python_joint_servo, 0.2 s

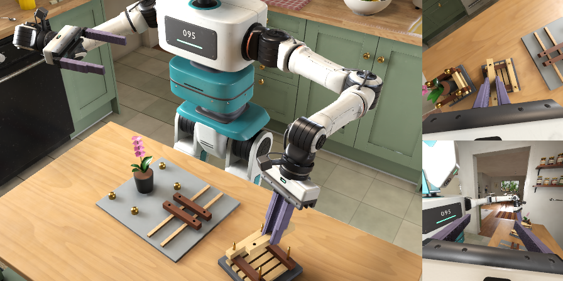R joints 63 37 -36 89 -36 82 -48, 412 -54 382, -37 93 -7, 93 35 -13, 128. L joints 91 79 -83 83 -89 80 -17, 505 525 143, 31 -6 -95, -35 -94 -6, 17. Torso joints 398. Base. Camera 1130 837 952, -62 -48 -61, -61 80 -1
right.servo_j([1.103, 0.649, -0.631, 1.554, -0.635, 1.436, -0.831])
right.gripper.move(0.128)
left.servo_j([1.593, 1.382, -1.452, 1.455, -1.547, 1.394, -0.293])
left.gripper.move(0.017)
torso.move(0.398)
base.move(0.000, 0.000, 0.000)

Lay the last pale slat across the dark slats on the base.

right.servo_j([1.103, 0.649, -0.631, 1.553, -0.634, 1.438, -0.832])
left.servo_j([1.544, 1.381, -1.458, 1.366, -1.499, 1.317, -0.294])
left.gripper.move(0.000)
